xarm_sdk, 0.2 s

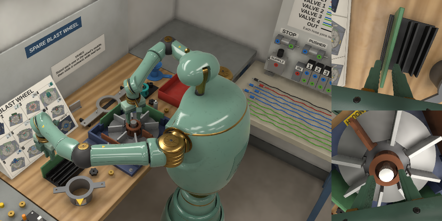R 393 -33 107, -1 1 -100, 46 89 0, 44. L 600 335 84, -1 -1 -100, -99 12 1, 22. Base. Camera -313 1114 1438, 31 -66 -69, -88 -47 5
right.set_servo_cartesian([392.6, -32.6, 106.9, 179.9, -0.4, 152.7])
right.set_gripper_position(340)
left.set_servo_cartesian([599.8, 334.8, 83.7, 179.5, -0.5, -96.7])
left.set_gripper_position(168)
base.move(0.0, 0.0, 0.0)

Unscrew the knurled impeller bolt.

right.set_servo_cartesian([392.9, -33.0, 104.8, 180.0, -0.2, 153.1])
left.set_servo_cartesian([599.8, 334.9, 83.7, 179.6, -0.5, -96.5])
